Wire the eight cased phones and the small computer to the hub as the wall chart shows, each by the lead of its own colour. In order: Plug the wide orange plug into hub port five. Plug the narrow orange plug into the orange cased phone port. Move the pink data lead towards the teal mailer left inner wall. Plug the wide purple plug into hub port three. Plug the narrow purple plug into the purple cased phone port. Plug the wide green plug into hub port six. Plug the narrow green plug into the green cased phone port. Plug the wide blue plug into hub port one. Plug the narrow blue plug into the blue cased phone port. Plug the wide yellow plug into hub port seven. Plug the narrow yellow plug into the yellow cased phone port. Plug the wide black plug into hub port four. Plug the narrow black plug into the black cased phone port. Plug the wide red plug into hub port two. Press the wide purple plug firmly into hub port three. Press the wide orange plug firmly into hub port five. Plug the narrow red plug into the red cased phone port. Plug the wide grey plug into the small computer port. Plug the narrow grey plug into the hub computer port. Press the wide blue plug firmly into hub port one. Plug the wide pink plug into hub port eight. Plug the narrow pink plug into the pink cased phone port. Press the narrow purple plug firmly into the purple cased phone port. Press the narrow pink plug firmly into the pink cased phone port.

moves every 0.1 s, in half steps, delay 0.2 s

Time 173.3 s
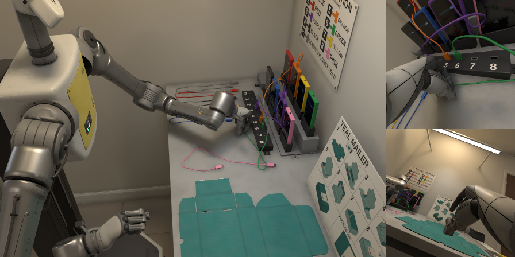C541 R455733413581544538547412502009t517533622i518568624m507547581r489544571e396688322 L540756539504600496433500426000t519454622i521443623m507453572r489456564e443724560

L486468535t505465477m500499497
L483492551t505465477r500499498e483494536
L485518542t505465477m500499498r500499499
L493532521t505465477
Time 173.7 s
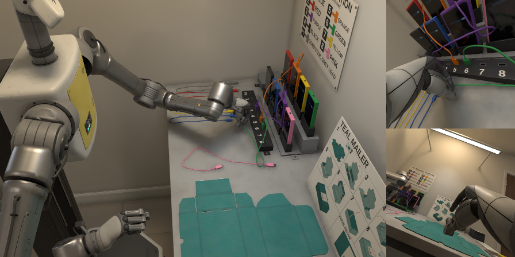C541 R455733413581544538547412502009t517533622i518568624m507547581r489544571e396688322 L538750545504600496433500426000t519454622i521443623m507452569r489454561e441723565

L497534505t505465477
L498526499t505465477
L499512497t505465477
Lt505465477
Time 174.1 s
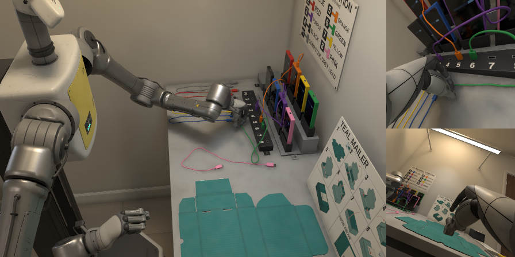C541 R455733413581544538547412502009t517533622i518568624m507547581r489544571e396688322 L537756547504600496433500426000t519454622i521443623m507452568r489454560e439724566

Lt505465477
Lt505465477
R497496501 Lt504466479i505530475
R499484502503500499500 Lt503475486i504523483m500500503r500501502
R502476501504500497500 Lt500495496i500506495m500501506r500503506
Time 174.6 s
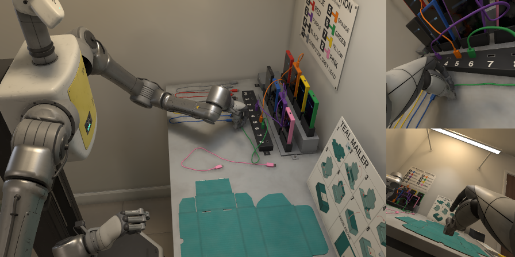C541 R455733413581544538547412502009t517533622i518568624m507547581r489544571e396687322 L537757547504600496433500426000t519454622i521443623m507452567r489454560e439724566

R502494501501500498500 Lt498510500i498491500m500501511r500502507
R502518501497500501500 Lt498512500i498488501m500501509r500501506
R501520503 Lt498512501i497487502m500502505r500500506
R499508502499500502500 Lt499506501i499494501m500500502
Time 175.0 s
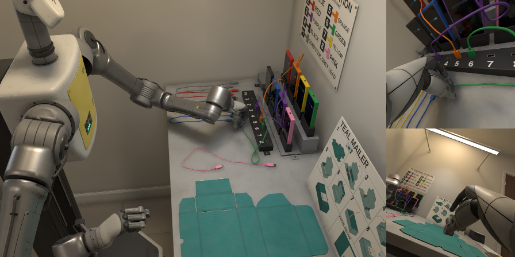C541 R456731413581543539546411501009t517533622i518568624m507547581r489544571e397687321 L537757547504600496433500426000t519456621i520443622m507453574r489456565e439724566

Lt500501500i500499500m500500501
Li500502500
L496488503
L496474503500502500500
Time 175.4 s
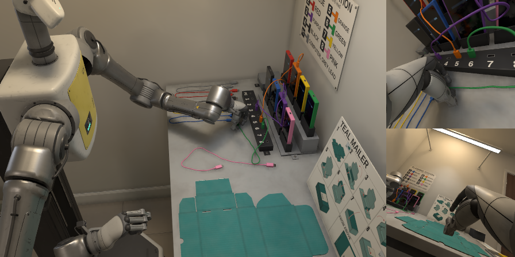C541 R456734413581545538548412502009t517533622i518568624m507547581r489544571e397688322 L537757547504600496433500426008t517467622i518431624m507454579r489456571e439724566

L497464507500508500500
L494462513501518498500
L489472528501534498500e474480561
L484488539499548497500e459474578
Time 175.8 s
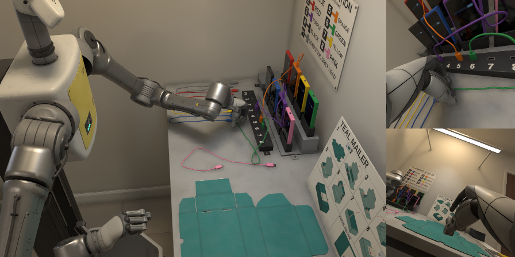C541 R456734413581545538548412502009t517533622i518568624m507547581r489544571e397688322 L537752548504600496431500427007t517466622i518432624m507454580r489456571e439723567

L485500542498550499500
L488506534499544502500
L492508523499532502500
L493508514499522502500
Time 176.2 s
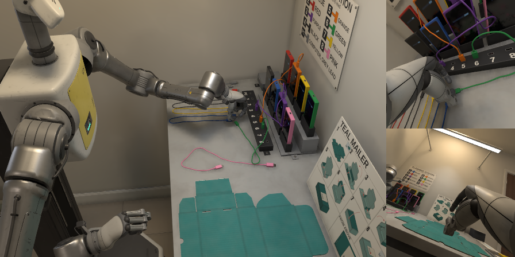C541 R456734414581545538548412502009t517533622i518568624m507547581r489544571e397688322 L535749554504600496413501451007t517466622i518432624m507454580r489456571e432718581

L497504507500512500500
hold
L497500501
hold
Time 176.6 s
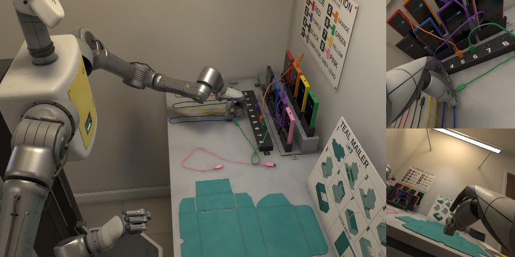C541 R456734413581545538548412502009t517533622i518568624m507547581r489544571e397688322 L534751558502600496406500467007t517466622i518432624m507454580r489456571e428715587

L499502497
L501512483500496500500
L502522472500492500500
L502526477
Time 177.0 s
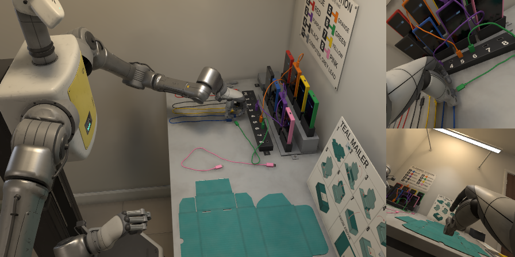C541 R456734414581545538548412502009t517533622i518568624m507547581r489544571e397688322 L534752556502600495406500466007t517466622i518432624m507454580r489456571e429716586

L501524487
L499522497
L497518501
L497512501
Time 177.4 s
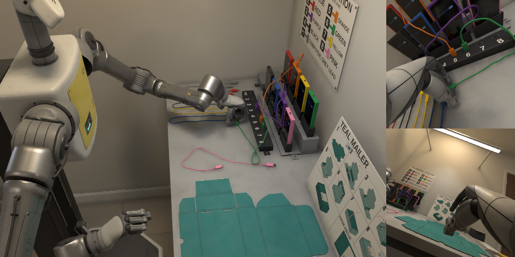C541 R456734413581545538548412502009t517533622i518568624m507547581r489544571e397688322 L535757553502600496407500464007t517466622i518432624m507454580r489456571e429719582

Li500499501
Lt500497500i500502500r500500499
Lt500491498i501508498m500500497r500500497
Lt501484495i502514494
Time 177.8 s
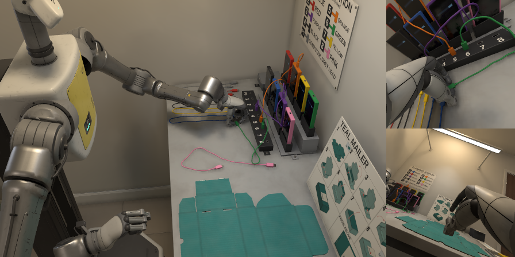C541 R456734413581545538548412502009t517533622i518568624m507547581r489544571e397688322 L535757553503600496407501464007t517466622i518433622m507454580r489456571e429719582

Lt503475489i505523487m500500496r500500497
Lt503469484i506527481m500500497r500500497
Lt503469485m500500497r500500497
L496504500t503469484i506528481m500500497r500500497
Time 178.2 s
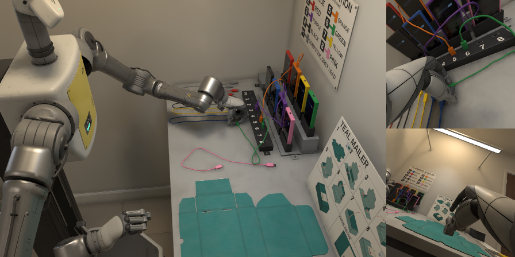C541 R456734413581545538548412502009t517533622i518568624m507547581r489544571e397688322 L535758553502600496407501464000t518461620i519438621m507454575r489456567e429719581

L496494500t503469484m500500497r500499497
L497480501t503470484m500500497r500499497
L498466508500504500500t503470484i506529480m500500497r500499497e507482519
L499464517500508500500t503470483m500499497
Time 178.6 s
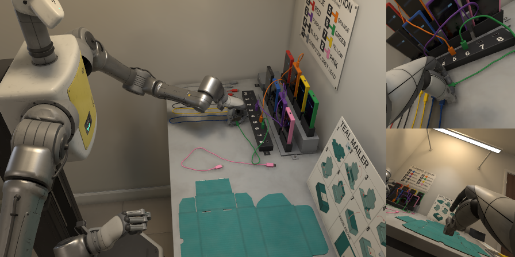C541 R456734413581545538548412502009t517533622i518568624m507547581r489544571e397688322 L535757553502600496407500464000t518460621i520437622m507453572r489455563e429719582

L499486522500508500500t503470483r500499498
L498512519498506499500t503470483
L499522513t503470483m500499499r500498499
L498520504500502500500t503470483
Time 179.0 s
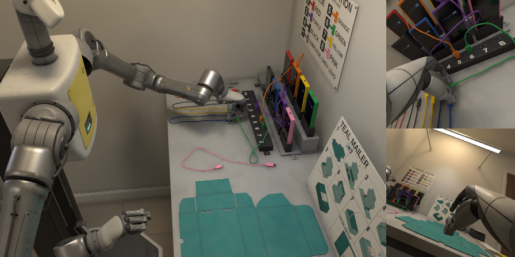C541 R456734413581545538548412502009t517533622i518568624m507547581r489544571e397688322 L535753556502600495405500468000t518460621i519437622m507453569r489455561e430716586

Lt503470483
Lt503470483
L497498501t503470483
Lt503470483
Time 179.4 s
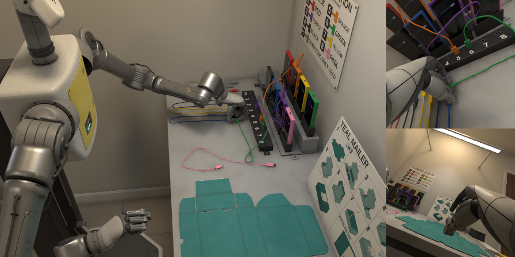C541 R456734413581545538548412502009t517533622i518568624m507547581r489544571e397688322 L535757557501600495405500469000t518460621i519437622m507452568r489453560e428716586

L499496502t503470483
L497482501t503470483
L493470497t503470483
L471470482500494500500t503470483
L447478467500486500500t503470483
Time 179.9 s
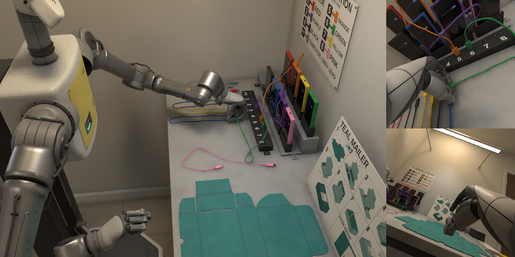C541 R456734414581545538548412502009t517533622i518568624m507547581r489544571e397688322 L534754557502600495405500469000t518460621i519437622m507452568r489453560e428716586

L434490458500474500500t503470483
L434496458500462500500t503470483e477538460
L435500459500456500500t503470483
L435500459499454502500t504470483
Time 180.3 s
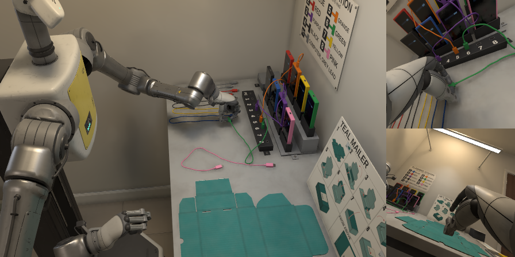C541 R456734413581545538548412502009t517533622i518568624m507547581r489544571e397688322 L522751549503600495412501453000t518460621i519437622m507452568r489453560e423722581

L434502458501454503500t504470483
L432504457501460503500t504470483
L437508460501474503500t504470483
L447518467501486503500t504470483e475520473
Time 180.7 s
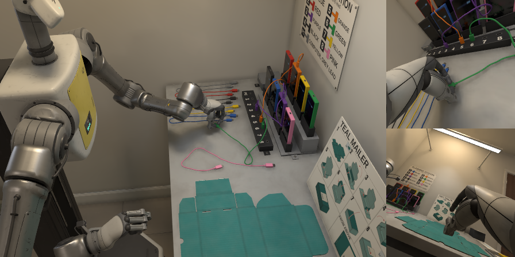C541 R456734413581545538548412502009t517533622i518568624m507547581r489544571e397688322 L511751542504600496429500430000t518460621i519437622m507452568r489453560e420729572

L467526480t504470483e481510489
L486528493t504470483e486506498
L497518501t504470483
L499506502t504470483
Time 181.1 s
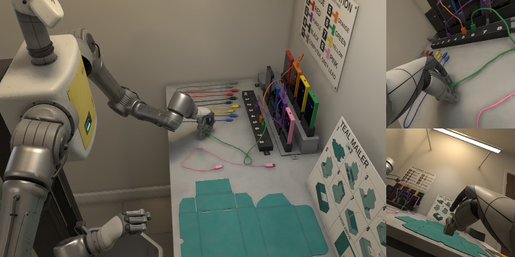C541 R456734413581545538548412502009t517533622i518568624m507547581r489544571e397688322 L502756536504600497436500424000t518460621i519437622m507452568r489453560e414733565

Lt504470483
Lt504470483
R497496501 Lt503476488i505523486
R497482501501500498500 Lt501492497i502509496
R497474501502500496500 Lt500501500i500499500
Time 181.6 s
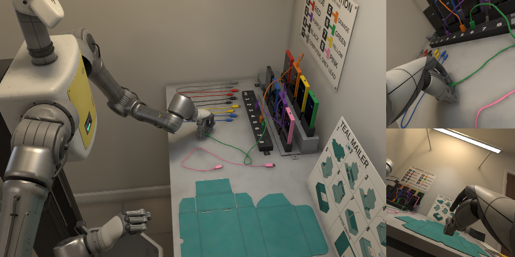C541 R456734413581545538548412502009t517533622i518568624m507547581r489544571e397688322 L502757536504600497435500424000t518460621i519437622m507452568r489453560e414734565

R498492504501500498500
R499518502499500502500 Lt500501500
R499520502 Lt500501500i500499500
hold
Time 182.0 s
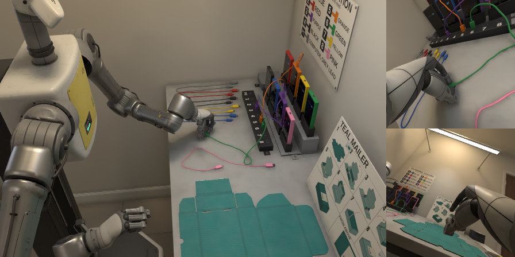C541 R456733413581544538547412502009t517533622i518568624m507547581r489544571e397687322 L502757536503600497435500424002t518462622i519435622m507452568r489453560e414734565

hold
R497498501 L497498501t500501500m500500501
L497486501t500502500i500499500m500501505r500502505
L497474501t499503500i499499501m500502508r500503507
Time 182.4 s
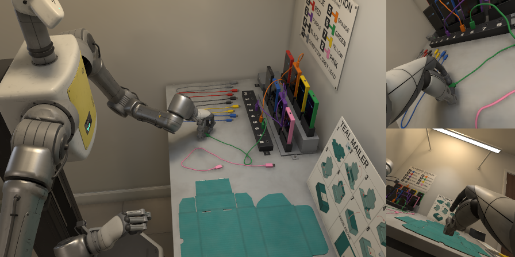C541 R456734414581544538547412502009t517533622i518568624m507547581r489544571e397688322 L502757536504600497435500424003t518463622i519435622m507452568r489453560e414734565

L499468502498510504500i499498501m500502508r500503507
L501470503497522507500m500500507r500501505
L503476504494538513500m500500502r500501504
L503486504493550519500m500500502r500500503e518470551
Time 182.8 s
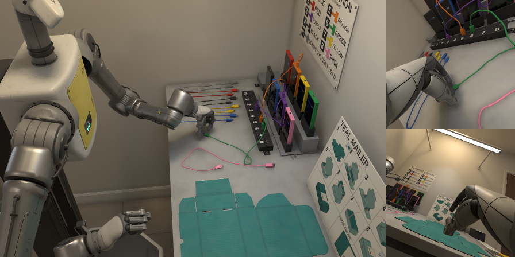C541 R456734413581545538548412502009t517533622i518568624m507547581r489544571e397688322 L502751535501600496430497429006t517465622i518433623m507454577r489456568e416732567

L504490502493556523500m500499502e524464553
L504490500495556524500m500499502e529462547
L505492498498556523500e534462540
L506492496498556523500
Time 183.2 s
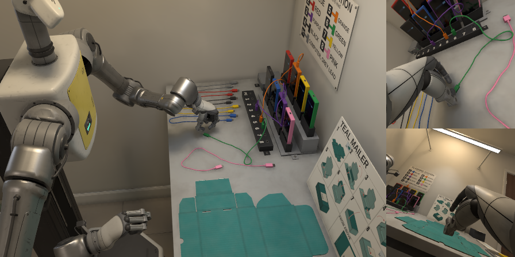C541 R456734414581545538548412502009t517533622i518568624m507547581r489544571e397688322 L502749536483598495410482460007t517466622i518432624m507453580r489456571e421725577

L506492496495556524500
L506494496496556522500
L505496494494558522500
L505496494495558520500
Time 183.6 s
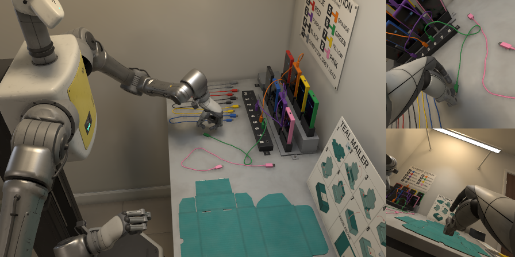C541 R456734413581545538548412502009t517533622i518568624m507547581r489544571e397688322 L503748535468595503406468494007t517466622i518432624m507453580r489456571e427720582

L505496494493558519500
L505498494491558515500
L506500492489556515500
L505500494488556512500
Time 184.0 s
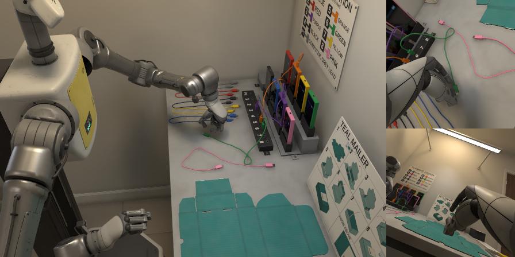C541 R456734413581545538548412502009t517533622i518568624m507547581r489544571e397688322 L504747534458589517420455540007t517466622i518432624m507453580r489456571e437711587

L504500495487558509500
L503500495485558508500
L502500496484558506500
L502500496482558505500
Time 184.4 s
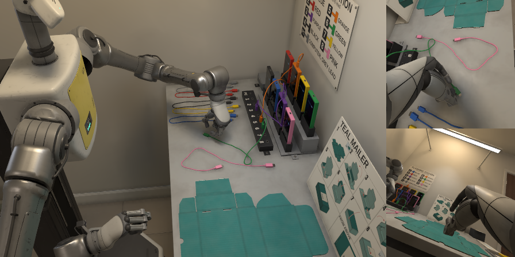C541 R456734414581545538548412502009t517533622i518568624m507547581r489544571e397688322 L505747533460588526444454569007t517466622i518432624m507453580r489456571e442707587

L502502496481558502500
L500502496479558501500
L499502497478556499500
L498504499477556498500
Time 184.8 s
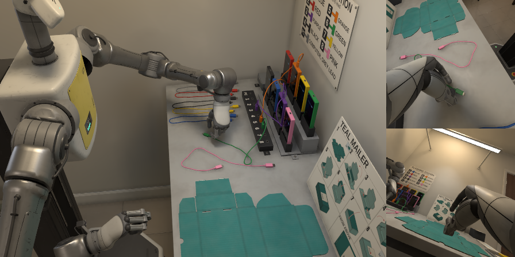C541 R456734414581545538548412502009t517533622i518568624m507547581r489544571e397688322 L506748532469590530480463591007t517466622i518432624m507453580r489456571e447703587

L499504502477556498500
L499502502475556497500e513500491
L497504501474554494500
L496506503474554494500
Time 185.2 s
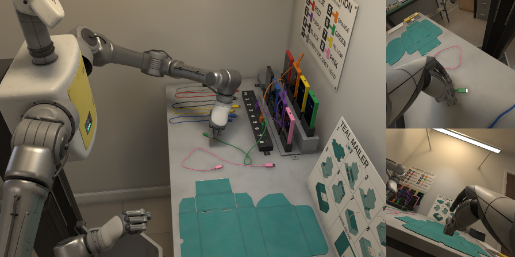C541 R456734414581545538548412502009t517533622i518568624m507547581r489544571e397688322 L507749531484596523524481595007t517466622i518432624m507453580r489456571e450701586

L498504504476548495500
L498504504478542496500e511486501
L498502504482532496500e514476509
L498500504486522496500
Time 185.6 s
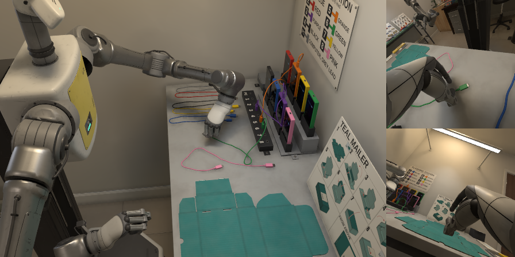C541 R456734413581545538548412502009t517533622i518568624m507547581r489544571e397688322 L507751531494599509556496583007t517466622i518432624m507453580r489456571e452700586

L497500501492512498500
hold
hold
L492510512501490498500
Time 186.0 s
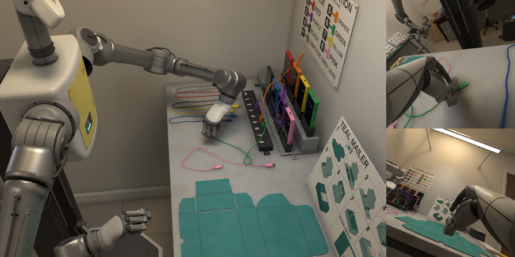C541 R456734414581545538548412502009t517533622i518568624m507547581r489544571e397688322 L507751531496600503565501576007t517466622i518432624m507453580r489456571e453698586

L486522520501482498500
L485528517500486500500
L489526508
L495528502500498500500
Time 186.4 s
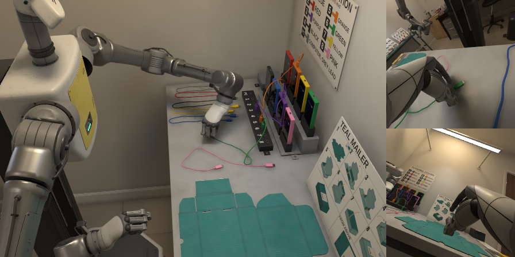C541 R456734414581545538548412502009t517533622i518568624m507547581r489544571e397688322 L506755534496600503558500582007t517466622i518432624m507453580r489456571e448700589

L498526499
L500518500
L499518502t500496500i500502500
Lt501487497i502510497m500500497r500500497
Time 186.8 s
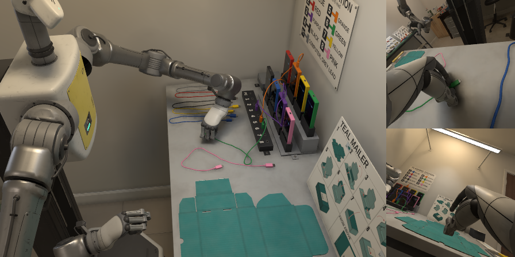C541 R456734413581544538547412502009t517533622i518568624m507547581r489544571e397688322 L505758534496600503557500582006t517466621i519434621m507453580r489456571e448701588

Lt502478493i503519492
Lt502476491i504520489m500500496r500500497
Lt502477491i503520489m500500497r500500497
Lt502475490i504521487m500500497r500500497
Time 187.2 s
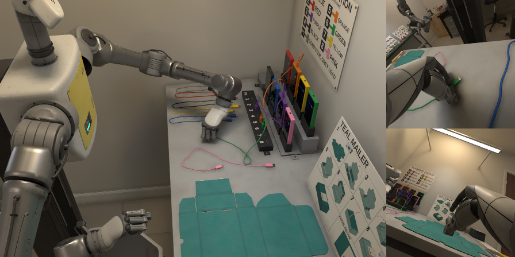C541 R456734414581545538548412502009t517533622i518568624m507547581r489544571e397688322 L506759534496600503557500582000t519457618i521442619m507453577r489456568e448701588

Lt502474489m500500497r500500497
Lt503473489i505522486m500500497r500499497
Lt503472487i505523484m500500497r500499497
Lt503471487m500500497r500499497
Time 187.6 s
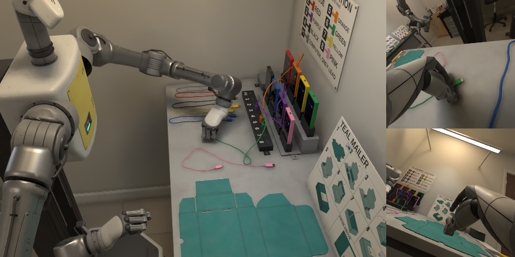C541 R456734413581544538547412502009t517533622i518568624m507547581r489544571e397688322 L506758534496600503557499582000t519458619i520443619m507453573r489456564e448701588

L496504500t503471486i505524483m500500497
L496490500t503471486m500499497r500499498
L496464500t503470485
L496430500t503471484i505526481r500499499
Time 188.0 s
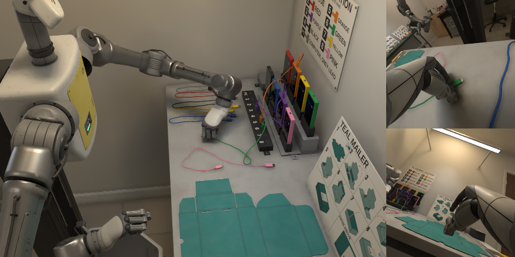C541 R456734413581545538548412502009t517533622i518568624m507547581r489544571e397688322 L505758534496600503557500582000t519457620i520442621m507452569r489455561e448701588

L496428500t503473486i505524483
L497460501t503473485i505525482
Lt504471484i506526481
Lt504470483i506527480
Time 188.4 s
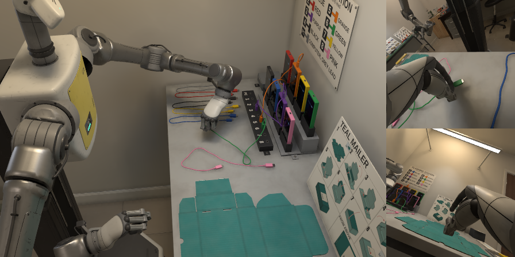C541 R456734413581544538547412502009t517533622i518568624m507547581r489544571e397688322 L505746534496600503557500582000t519456621i520442622m507452568r489454560e449697591

Lt504469482i506528479
Lt504468480i507529477
Lt504467479i507530476
Lt504467479
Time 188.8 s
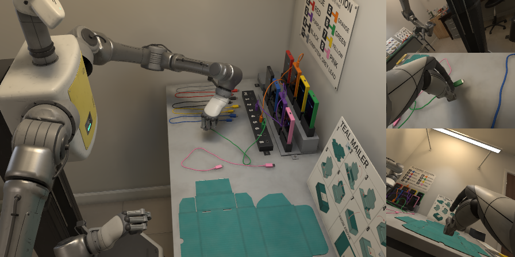C541 R456734414581545538548412502009t517533622i518568624m507547581r489544571e397688322 L505746534496600503557500582000t519456622i520442623m507452568r489454560e449697591

Lt504467479
Lt504467479
L500484500497500496500t504467479
L500460500496500489500t504467479
L504430497493498481500t504467478
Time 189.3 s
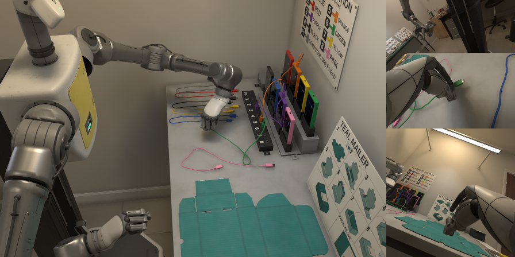C541 R456734414581545538548412502009t517533622i518568624m507547581r489544571e397688322 L505746534496600503557500582000t519456622i520442623m507452568r489454560e449697591

L508406493490496473500t504467478
L515390487487496465500t504467478
L522386482486496463500t504467478
L533390478485494462500t504467478
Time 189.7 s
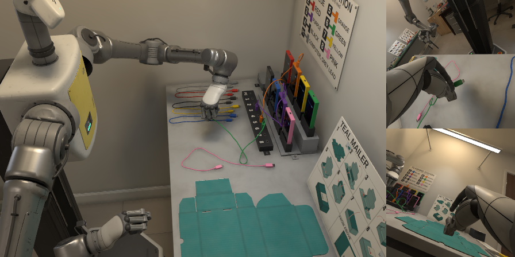C541 R456734414581545538548412502009t517533622i518568624m507547581r489544571e397688322 L508730532512599498555495583000t519456622i520442623m507452568r489454560e446693596

L542394476483492461500t504467478
L552400474481490460500t504467478
L559408472479490459500t504467478
L570418473479488459500t504467478i507531475
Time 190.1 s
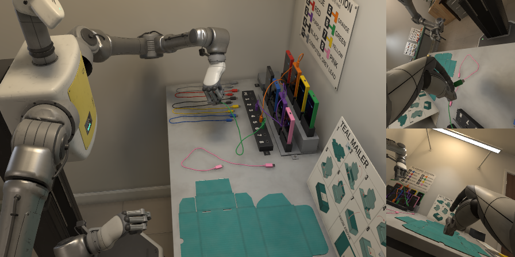C541 R456734414581545538548412502009t517533622i518568624m507547581r489544571e397688322 L518704526543590488548489587000t519456622i520442623m507452568r489454560e446687599

L580426475479486459500t505467478
L590434478479486459500t504467478
L596446483478484461500t504467478
L602458484480482462500t504467478
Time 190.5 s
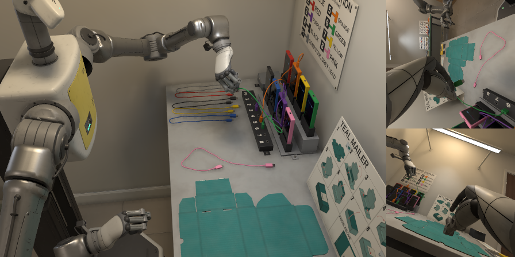C541 R456734414581545538548412502009t517533622i518568624m507547581r489544571e397688322 L536688521567572481536491593000t519456622i520442623m507452568r489454560e451689595

L610468487480480462500t504467478
L613480489482478463500t504467478
L616490492484478464500t504467478
L617502495486476465500t504467478e530540426
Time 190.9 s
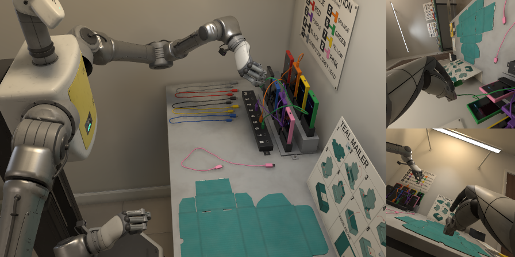C541 R456734414581545538548412502009t517533622i518568624m507547581r489544571e397688322 L560680518585549483522497598000t519456622i520442623m507452568r489454560e458694585

L619510496487474465500t504467478e530540417
L609520498493472468500t504467478
L595530500496472471500t504467478
L572534501498478477500t504467478
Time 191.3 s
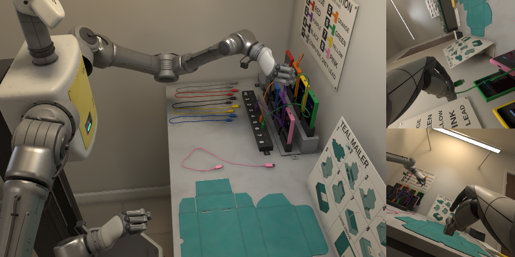C541 R456734413581545538548412502009t517533622i518568624m507547581r489544571e396688322 L586680518596527495505503600000t519456622i520442623m507452568r489454560e464700570

L551532500499482484500t504467478
L528526502500488491500t504467478
L509522500t504467478
L499516502501498498500t504467478
